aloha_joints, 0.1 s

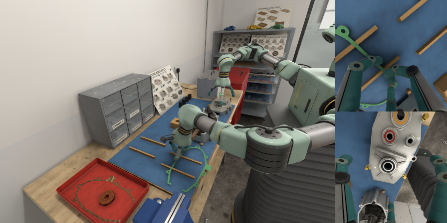R joints 118 51 -114 113 -105 98 55, 446 -265 114, 0 0 -100, -89 46 0, 142, tips 0 -94 140, 81 47 139, -82 47 140. L joints 93 41 -98 86 -118 80 5, 629 238 37, 29 -10 -95, 90 -30 31, 30, tips 0 -8 128, 26 -15 146, -26 -15 146. Torso joints 354. Base. Camera 461 789 567, 30 -83 -47, -95 -31 -6
[1.628, 0.717, -1.711, 1.496, -2.066, 1.400, 0.089, 0.21, 0.000, -0.008, 0.128, 0.026, -0.015, 0.146, -0.026, -0.015, 0.146, 2.064, 0.886, -1.998, 1.981, -1.828, 1.703, 0.966, 1.00, 0.000, -0.094, 0.140, 0.081, 0.047, 0.139, -0.082, 0.047, 0.140, 0.354, 0.000, 0.000, 0.000]

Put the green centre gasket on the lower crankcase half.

[1.634, 0.751, -1.713, 1.561, -2.079, 1.406, 0.119, 0.21, 0.000, -0.008, 0.128, 0.026, -0.015, 0.146, -0.026, -0.015, 0.146, 2.064, 0.886, -1.998, 1.981, -1.828, 1.703, 0.966, 1.00, 0.000, -0.094, 0.140, 0.081, 0.047, 0.139, -0.082, 0.047, 0.140, 0.354, 0.000, 0.000, 0.000]
